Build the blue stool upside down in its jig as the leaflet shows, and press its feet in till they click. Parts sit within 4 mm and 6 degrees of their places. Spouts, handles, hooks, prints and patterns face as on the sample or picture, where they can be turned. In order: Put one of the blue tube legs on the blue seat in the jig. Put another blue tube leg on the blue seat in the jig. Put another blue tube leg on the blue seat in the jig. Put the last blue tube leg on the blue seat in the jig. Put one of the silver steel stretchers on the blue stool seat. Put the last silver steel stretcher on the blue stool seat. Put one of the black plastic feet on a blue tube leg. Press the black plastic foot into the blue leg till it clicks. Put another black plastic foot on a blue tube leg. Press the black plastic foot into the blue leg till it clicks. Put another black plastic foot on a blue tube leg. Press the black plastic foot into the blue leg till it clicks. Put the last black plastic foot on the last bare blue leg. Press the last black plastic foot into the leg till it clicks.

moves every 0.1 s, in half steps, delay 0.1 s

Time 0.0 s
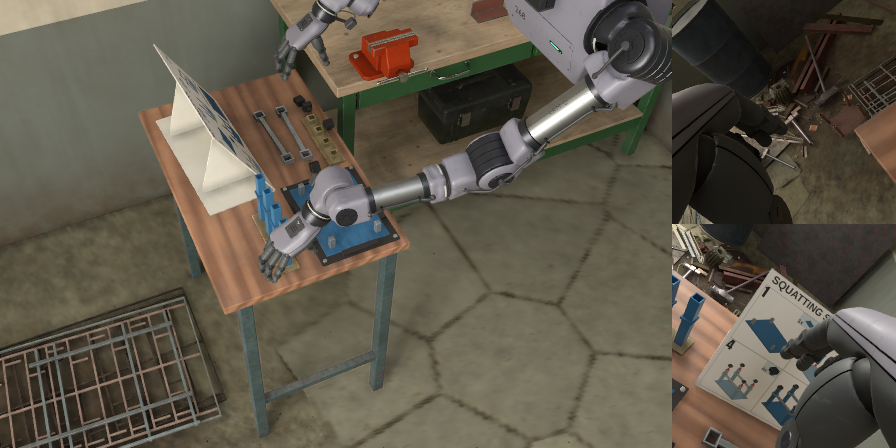C550 R484811642500600500409500459096t515488623i526605624m505606625r484606622l460602603e563730701 L477840514500600500591500541096t515512623i526395624m505394625r484394622l460398603e580774523

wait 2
Rr501490501l500498501
Rr504458494l505476507
Rr505437467l511447495
Rr503450447l512441467
Rr501479455l507463454
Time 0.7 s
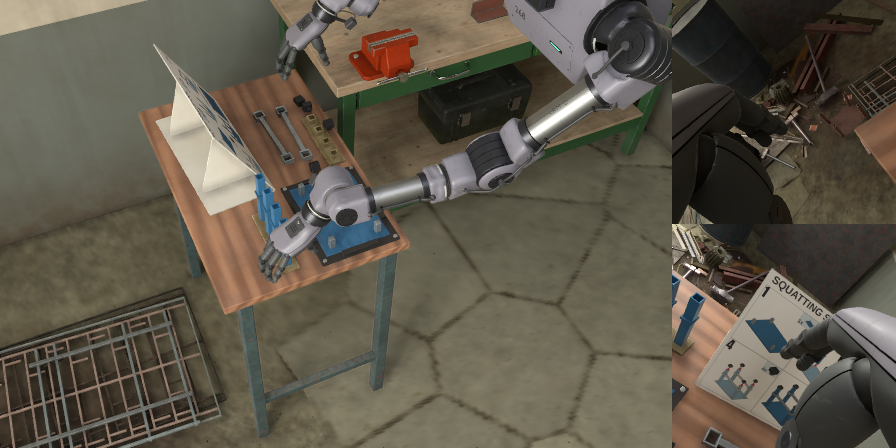C550 R484811642500600500409500459096t515488623i526605624m505606625r489549602l469559605e563730701 L477840514500600500591500541096t515512623i526395624m505394625r484394622l460398603e580774523

Rl501491467
Rr500501493l499502485
Rl500501494
R496498497t500503501i500497501m500496500 L497492490498498502500
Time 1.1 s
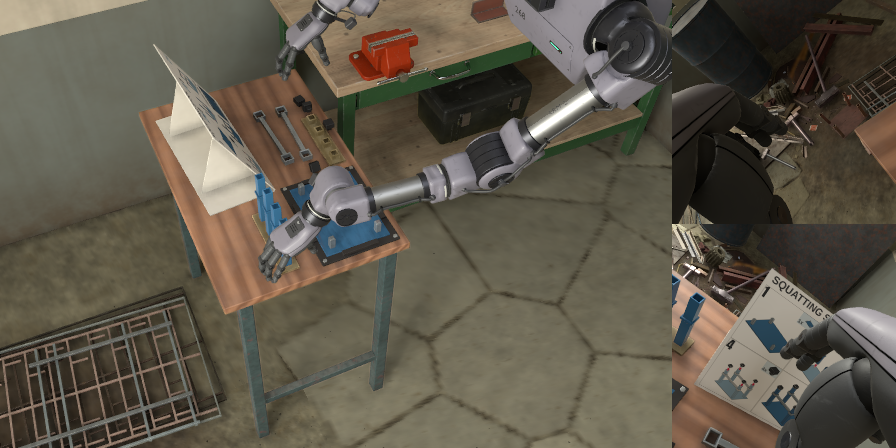C550 R484811642500600500409500459096t515488623i526605624m505606625r489540567l473538562e563730701 L477840514500600500591500541096t515512623i526395624m505394625r484394622l460398603e580774523

R491498489t500507501i499493501m500493500 L494482473495496505500
R486506472t500510501i499490501m500490500l500500499 L491468450493494509500
R480520453t500511500i499490500m500490500 L490456436490494513500
R472530438t500510500i499491500m500489500 L490446426490492517500
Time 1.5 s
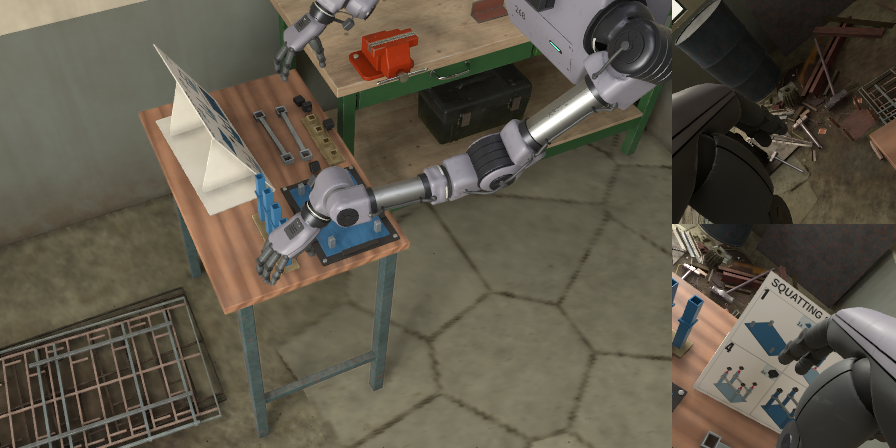C550 R482812639500600500409500459085t515497624i525596626m505597625r489540566l473538560e571753692 L476835507495600496590506544096t515512623i526395624m505394625r484394622l460398603e582775521

R464538425t500510500i499490500m500489500 L492442424488490517500
R457544414t500510500i499490500m500489500 L494436423486490516500
R456548407t500511500i499490500m500489500 L498432423485492518500
R456548407t500511500i499490500m500489500 L500428427485492518500
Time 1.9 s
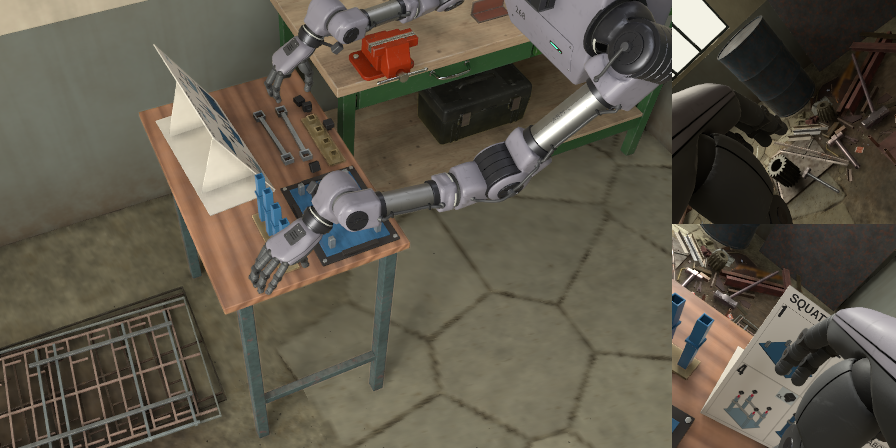C550 R474820622500600499409500459059t515509624i524583626m505583625r489540566l473538559e570781660 L474822490484598486585521548096t515512623i526395624m505394625r484394622l460398603e585777516

R456550407t500506500i500498500m500497500r500500499 L505426430485492518500
R454548409t500498500i500499500m500499500 L507424432485492518500
R455548411t500499500i500497500m500498500 L512424437486492516500
R457548414i500498500m500499500 L514418441483492518500
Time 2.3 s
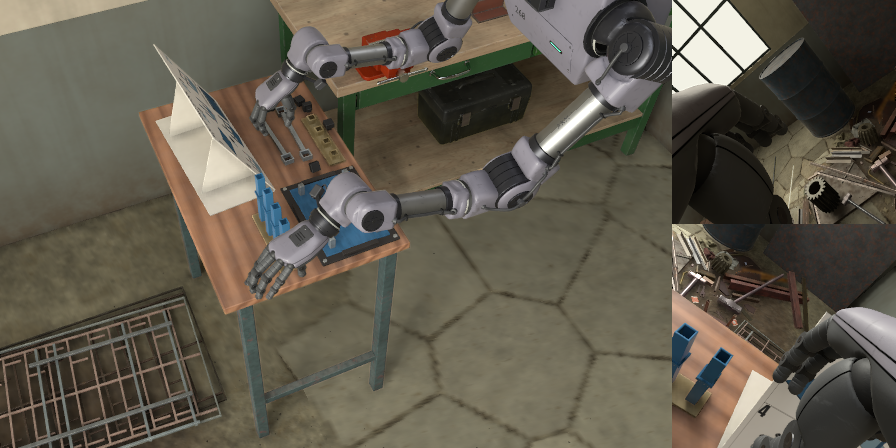C550 R464830602501600500409500459047t515515624i523578626m505577625r489540566l473538559e562788631 L475806475472593475578537550096t515512623i526395624m505394625r484394622l460398603e589779511

R460544422t501515498i499493498m500494498r500500499l500500499 L518416444483494518500
R468542439t500501500i500499500m500499500r500500501l500499500 L521416448483494518500
R481540463t500501500l500500501 L523414453483494518500
R492534483r500500501l500500501 L528412457483494518500
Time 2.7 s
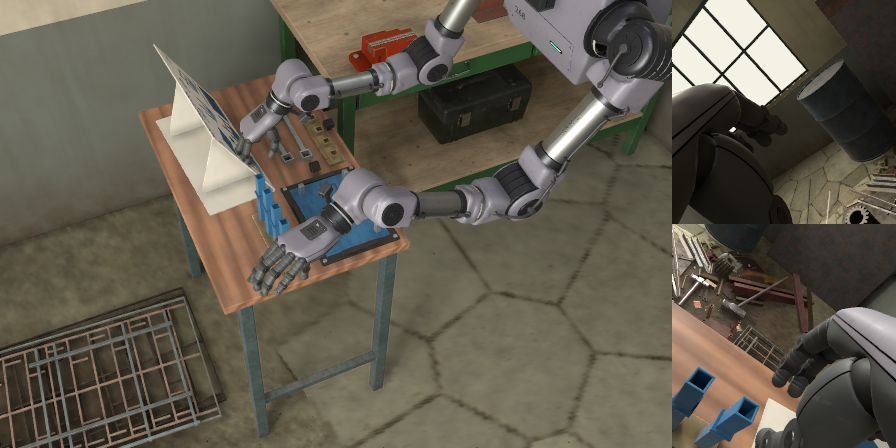C550 R456840587501600500409500459037t515521624i523573625m505573625r489540566l473537559e556786616 L478788463462585463570553548096t515512623i526395624m505394625r484394622l460398603e593781507

R499520496 L531408464481496518500
L533408466481496518500
L534408472481496518500
L539408479481496518500
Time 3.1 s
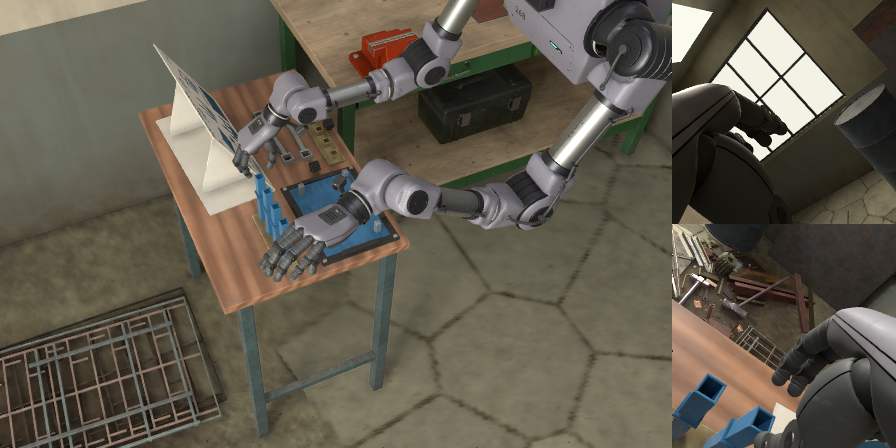C550 R456843586500600500409500459040t515520624i523575626m505574625r489540566l473538560e555786615 L484768454453573451561567542096t515512623i526395624m505394625r484394622l460398603e597782502

R500500502500498500500 L540410485481496518500
L544408488481498518500
R500498500500500500500 L545410494481498518500
L546412500481498518500
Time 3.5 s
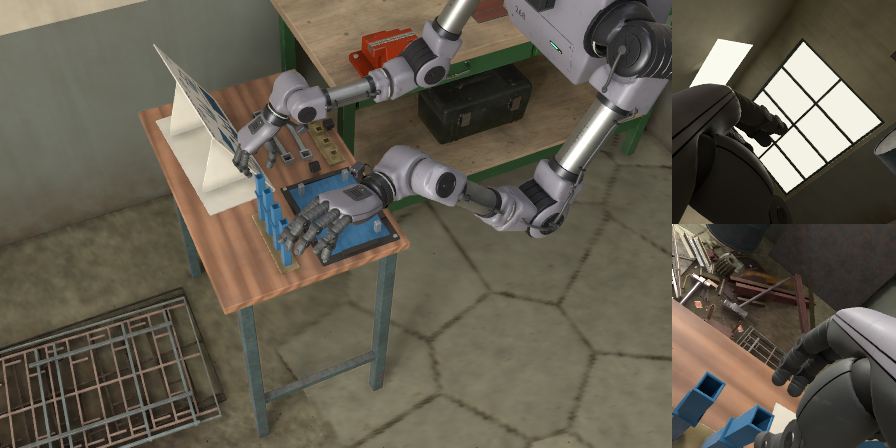C550 R456843586500600500409500458040t515520624i523575626m505574625r489540566l473538560e555786615 L493748451445559441550580534096t515512623i526395624m505394625r484394622l460398603e602783497

L546420504484500516500
L540434505486500514500
L529450506488500511500
L519466507491500507500
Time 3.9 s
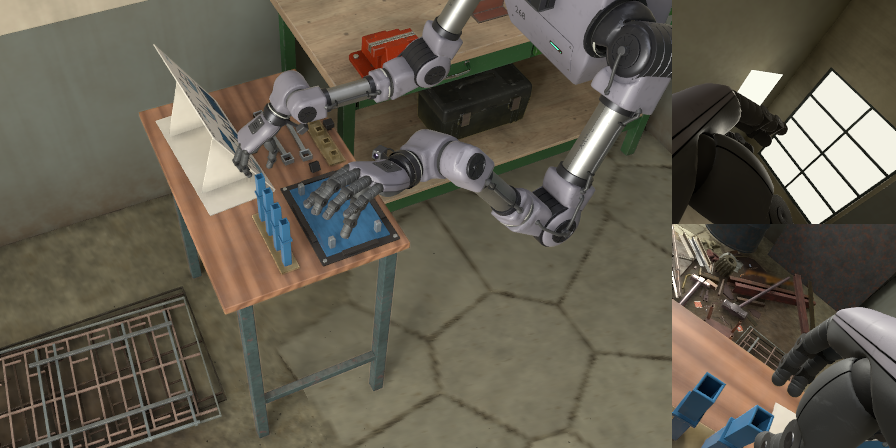C550 R456843586500600500409500458040t515520624i523575626m505574625r489540566l473538560e555786615 L502731452439546435541588524096t515512623i526395624m505394625r484394622l460398603e606783494

L510486503
L504496501
hold
hold
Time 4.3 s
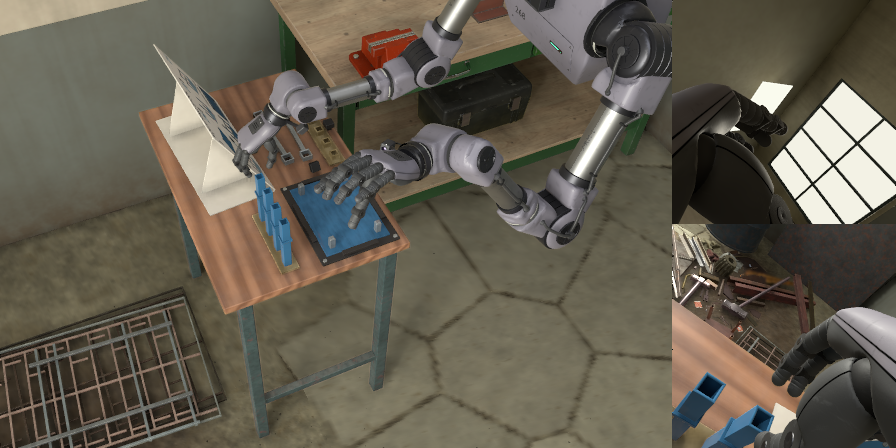C550 R456843586500600500409500458040t515520624i523575626m505574625r489540566l473538560e556786615 L504728452438543434539590521096t515512623i526395624m505394625r484394622l460398603e606783493

R498530500t500502500i500496499m500497500
R498558500500502500500t500505500i499493499m500495500
R500570500m500495500
R500564500t500504500i500496500m500495500
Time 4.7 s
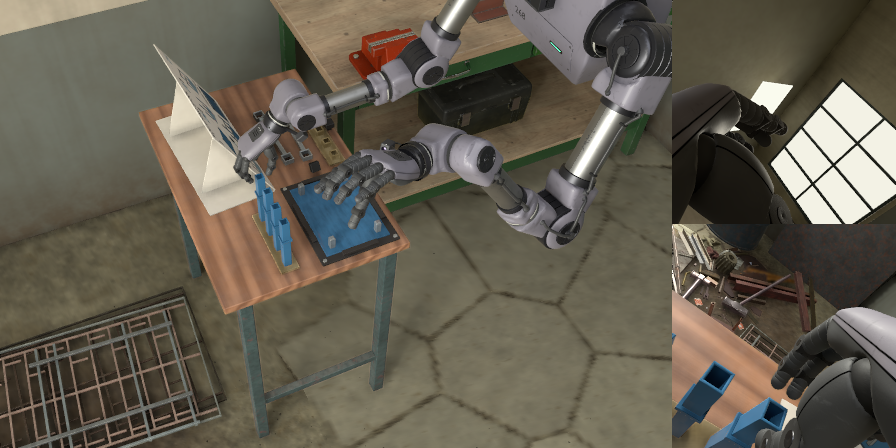C550 R456853586500600500409500459031t515524624i522569625m505570625r489540566l473538560e554785613 L504728452438543434539590521096t515512623i526395624m505394625r484394622l460398603e606783493

R500554500t500503500i500497500m500495500
R500542500t500503500i500497500m500495500
R500526500t500503500i500496500m500495500
R500514500t500504500m500495500
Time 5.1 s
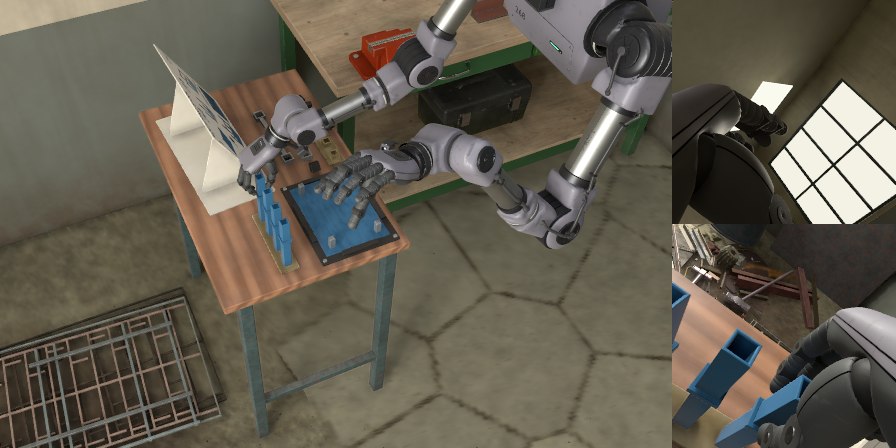C550 R456862586500600500409500459021t515527624i522564625m505563625r489540566l473538560e550783611 L504728452438543434539590522096t515512623i526395624m505394625r484394622l460398603e606783493

Ri500496500m500495500
Rt500504500i500496500m500495500
Rt500499500i500496500m500500499
Ri500498500m500501499
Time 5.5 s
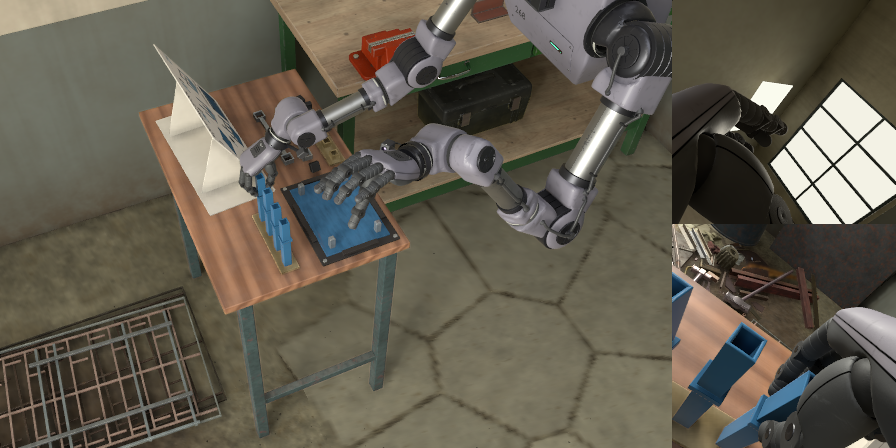C550 R456862586500600500409500459018t515527625i522561625m505561625r489540566l473538560e550783611 L504728452438543434539590522096t515512623i526395624m505394625r484394622l460398603e606783493

Rt501513496i500496498m500493497r500500499l500500499
Rt502527491i499490496m500487495r500500497l500500497
R500498500t504535485i499485494m500483492
R500478500t503533486r500500497l500500497
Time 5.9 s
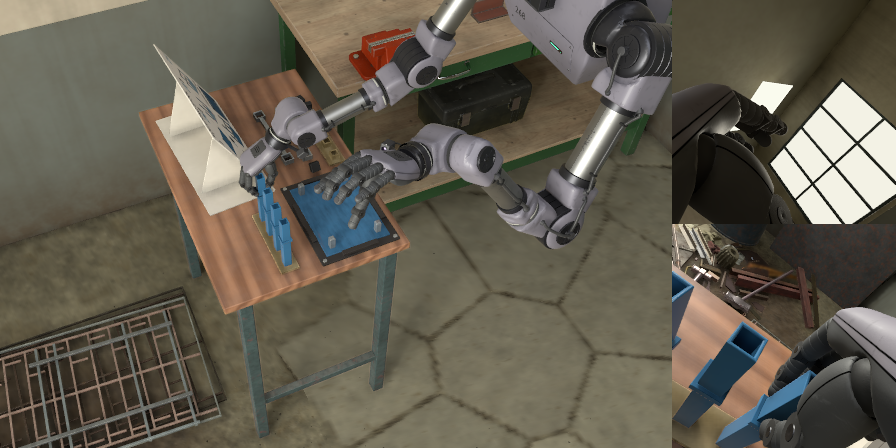C550 R456862586500600500409500459014t515531624i522560625m505559625r489540564l473538557e550783611 L504728452438543434539590522096t515512623i526395624m505394625r484394622l460398603e606783493

R500456502r500500497l500500498
R502446512m500483492r500500497l500500498
R509448525r500500497l500500498
R518466545
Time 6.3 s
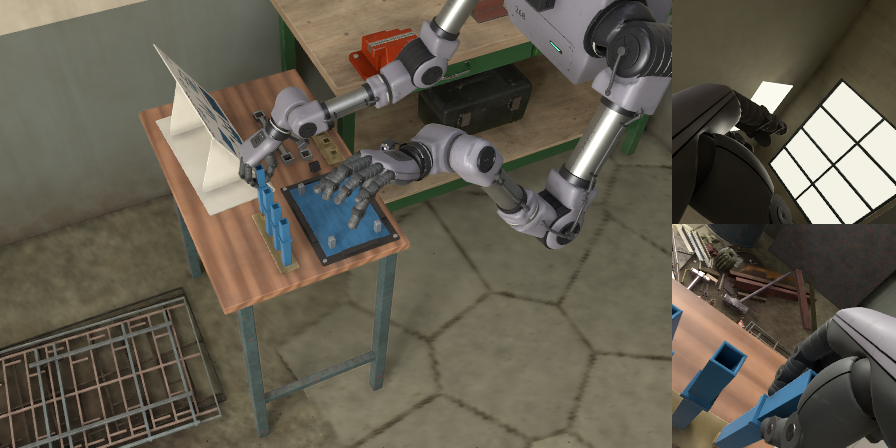C550 R457853588500600500409500459014t515531624i522560625m505560625r489540560l473538555e555786616 L504728452438543434539590522096t515512623i526395624m505394625r484394622l460398603e606783493

R528484564t504531487r500501497l500501498
R537496584
R541498598
R544500605500508500500m500483491r500501498l500501498
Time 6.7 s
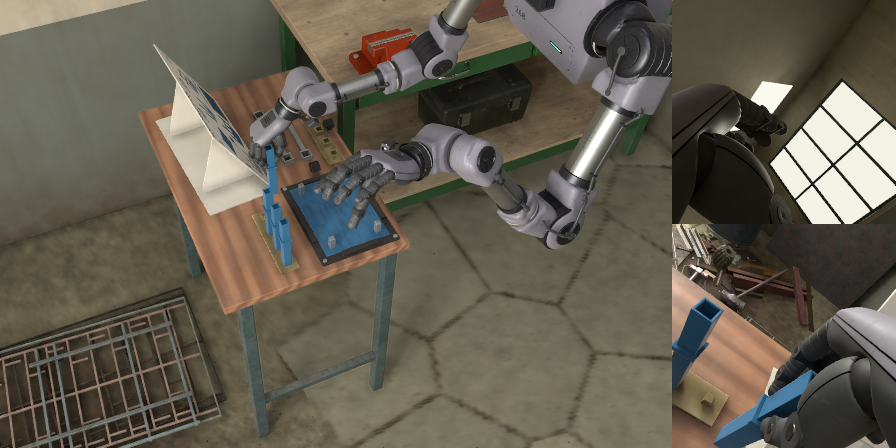C550 R464851605500600500409500459014t516531624i522560625m505560625r488541557l473538553e564788631 L504728452438543434539589522096t515512623i526395624m505394625r484394622l460398603e606783493

R544500605500518500500
R542500596500522500500
R537500588500522500500
R529500568500516500500
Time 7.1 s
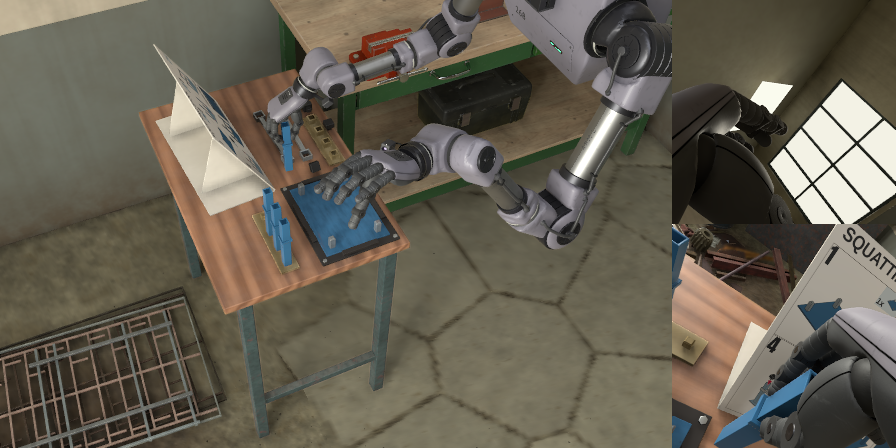C550 R474851627500600500403500474014t516531624i522560625m505559625r488542556l472539551e574787649 L504728452438543434539589522096t515512623i526395624m505394625r484394622l460398603e606783493

R520500545500508500500
R509498521500504500500
hold
R500500500
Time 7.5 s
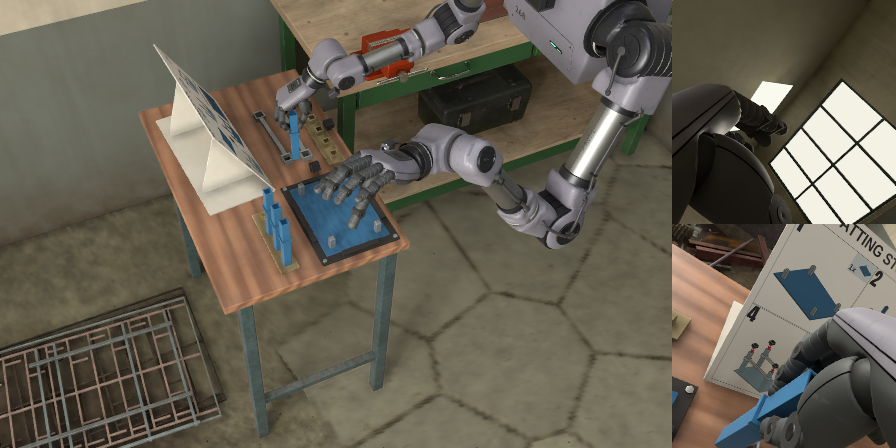C550 R476851632500600500403500476014t516531624i522560625m505559625r488542556l472539551e577785655 L504728452438543434539590522096t515512623i526395624m505394625r484394622l460398603e606783493

hold
B499500501
B492503508
B480508520
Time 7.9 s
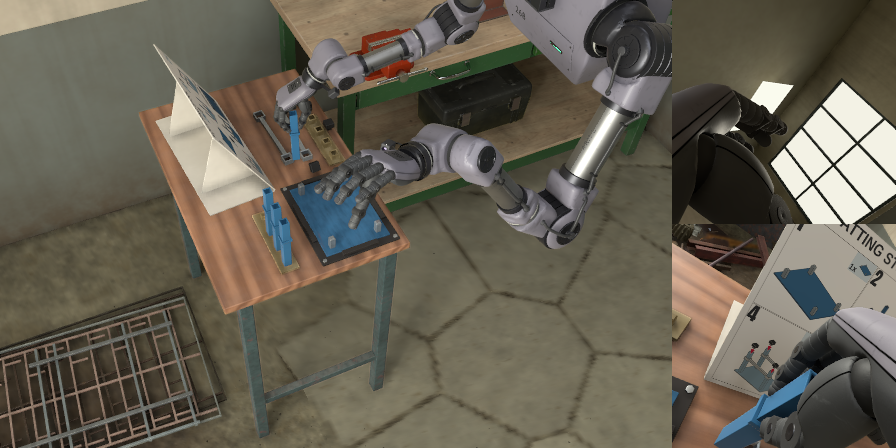C550 R476851631500600500403500476014t516531624i522560625m505559625r488542556l472539551e577785654 L505728452439543433539590522096t515512623i526395624m505394625r484394622l460398603e608783493

B465513534
B453516544
B446518551
B444519554
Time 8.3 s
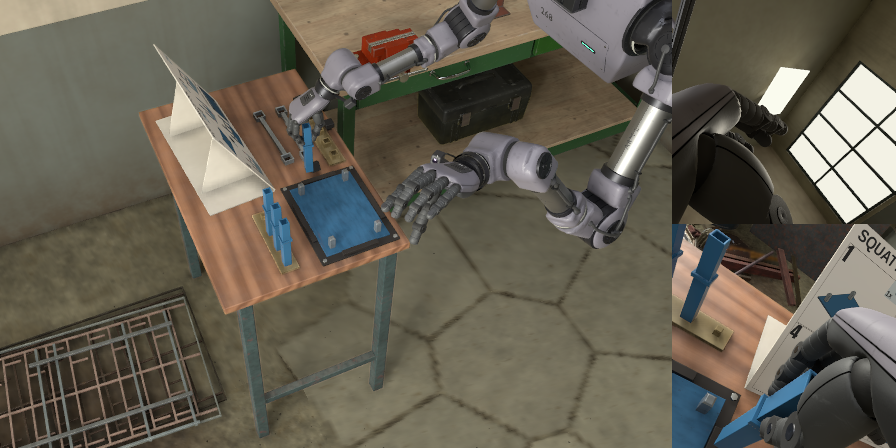C550 R489851615500600500407500464014t516531624i522560625m505559625r488542556l472539551e587785651 L540728441447543427536590526096t515512623i526395624m505394625r484394622l460398603e636783494

B447518551
B455515544
B467511532
B482506518
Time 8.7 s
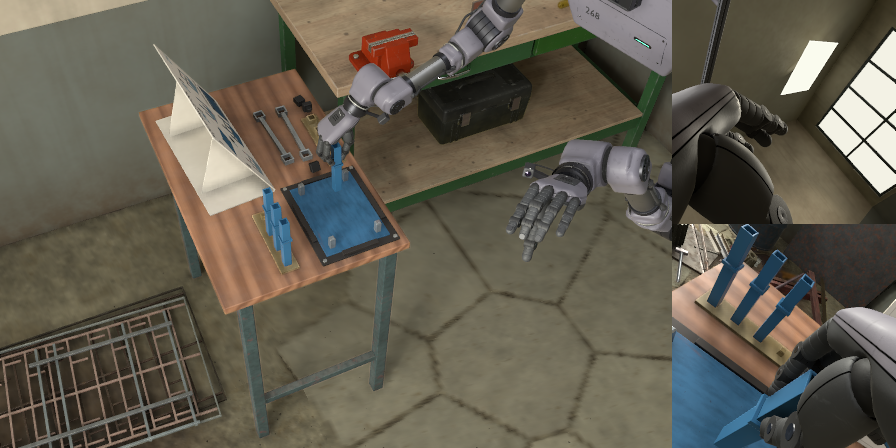C550 R506851600500600500412500453014t516531624i522560625m505559625r488542556l472539551e598785648 L579729434457543421532589531096t515512623i526395624m505394625r484394622l460398603e667783499

hold
hold
hold
hold
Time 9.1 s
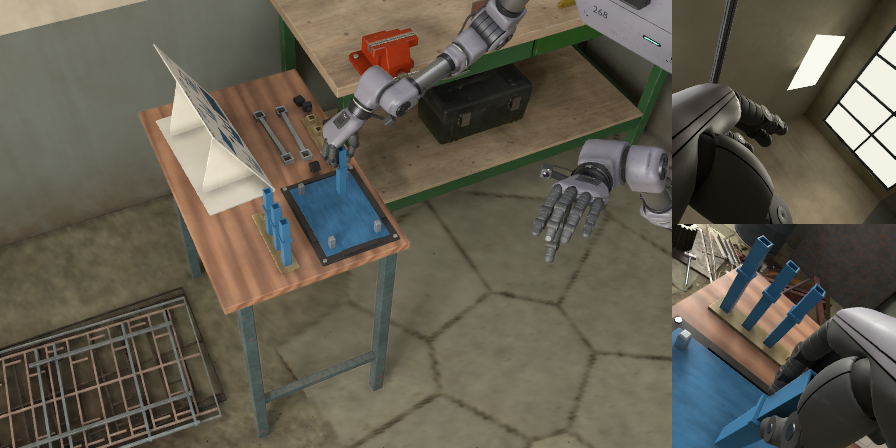C550 R507851599500600500412500452014t516531624i522560625m505559625r488542556l472539551e598785648 L581728434458543420532590531096t515512623i526395624m505394625r484394622l460398603e669783500

hold
hold
R502490514500502500500t503531487m500482490r500501500l500501500
R504484531
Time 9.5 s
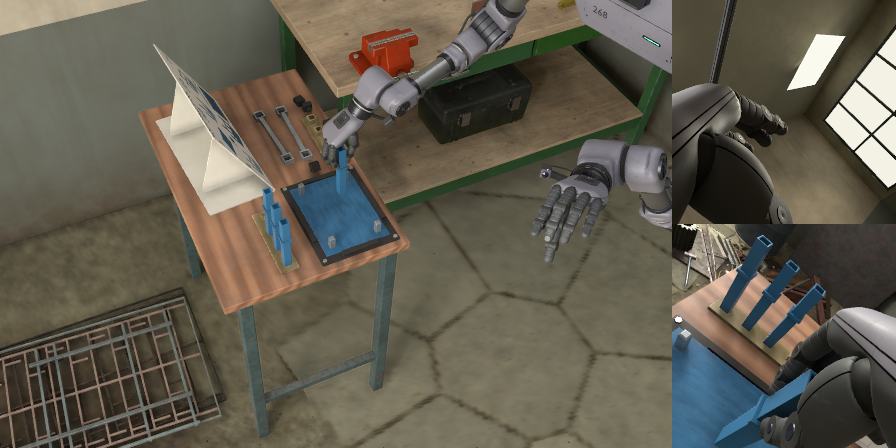C550 R507850600500600500412500452014t516531624i522560625m505559625r488542556l472540551e598785649 L581728434458543420532590531096t515512623i526395624m505394625r484394622l460398603e669783500

R506482557500506500500
R510484574500508500500
R510486576500508500500
R507492566500508500500
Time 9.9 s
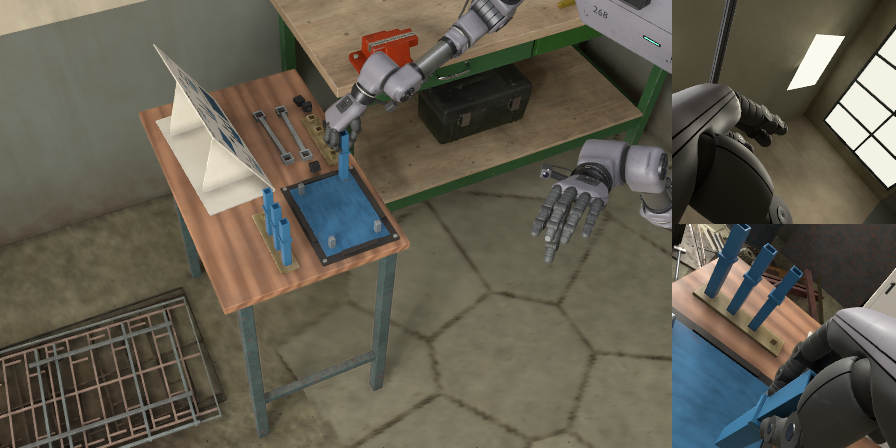C550 R509847614500600500410500456014t516531624i522560625m505559625r488543556l472540551e599778664 L581728434458543420532589531096t515512623i526395624m505394625r484394622l460398603e669783500

R506504545
R504514529
R502512512
R500504502502502500500
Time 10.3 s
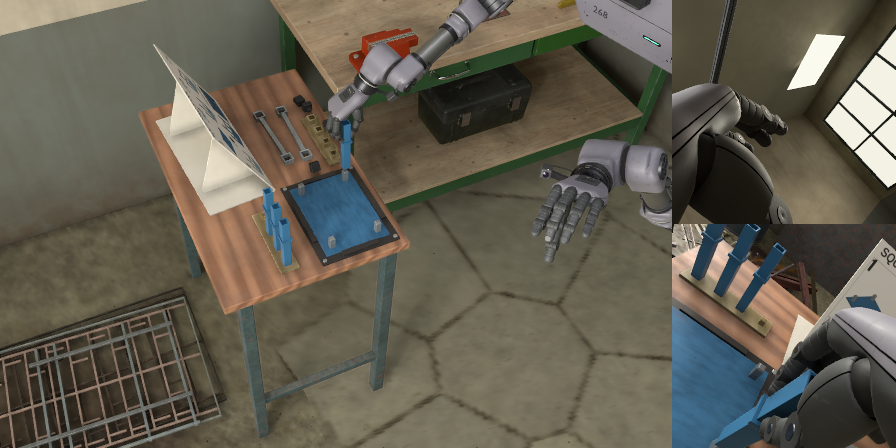C550 R510849621500600500409500458014t516531624i522560625m505559625r488543556l472540551e600775668 L581728434458543420532590531096t515512623i526395624m505394625r484394622l460398603e669783500

hold
hold
R498514502498496500500
R497530504496494501500
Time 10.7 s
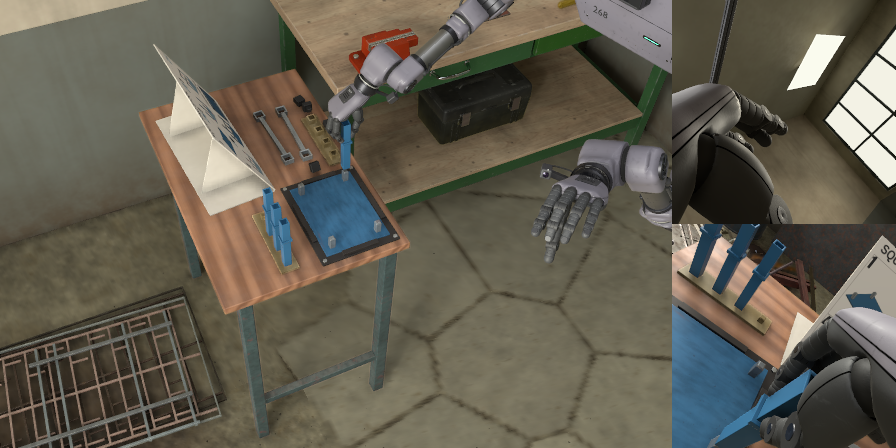C550 R509851621500600500409500458014t516531624i522560625m505559625r488543556l472540551e600776667 L581728434458543420532590531096t515512623i526395624m505394625r484394622l460398603e669783500

R500530502
R500522500
R500526502
R505538505500500498500
